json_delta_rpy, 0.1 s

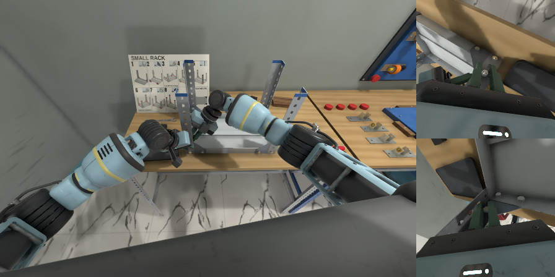R 577 -12 80, -13 62 -77, -14 -78 -61, 12. L 544 -1 73, 36 -44 -82, 16 90 -41, 17. Base. Head -10 49. Camera 140 -13 576, 65 -11 -75, -17 -99 0

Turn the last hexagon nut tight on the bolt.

{"right": {"grip": 0.00}, "left": {"position": {"x": 0.2, "y": 0.9, "z": 0.6}, "rotation": {"roll": -4.8, "pitch": 0.8, "yaw": 0.2}}}
